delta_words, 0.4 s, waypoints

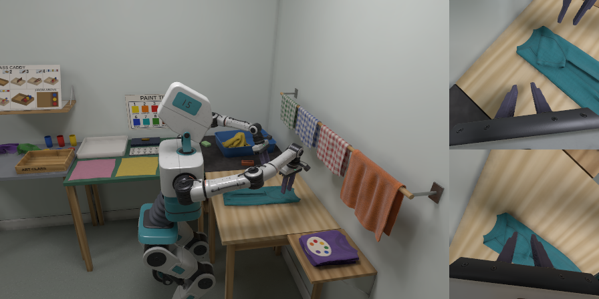R 359 930 1422, -5 99 12, -79 3 -61, 36. L 289 933 1665, 33 91 -23, -55 -1 -83, 36. Base. Camera 1024, 1 44 90, 100 -2 0

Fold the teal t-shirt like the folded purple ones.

R right 28 down 3 away 7 tipaway 10 cw 26 tipleft 4 L right 85 down 14 near 46 tipnear 4 cw 11 tipright 5 B500500500
